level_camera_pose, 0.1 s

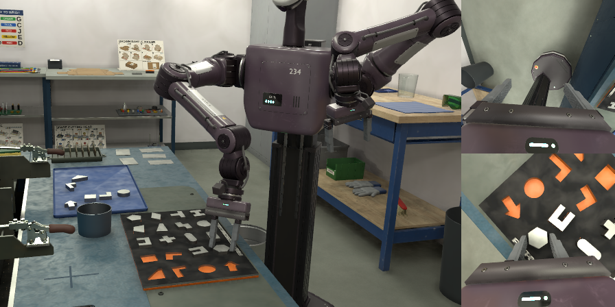R 5 595 1296, -11 94 -33, -95 0 32, 47. L 351 341 1467, 17 96 21, -91 23 -34, 110. Base. Camera 621, 1 26 97, 100 -4 0
R501649574489594467405500532047 L588585617517596521409523466110 B500500500

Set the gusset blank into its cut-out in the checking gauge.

R500644577489594468405500532047
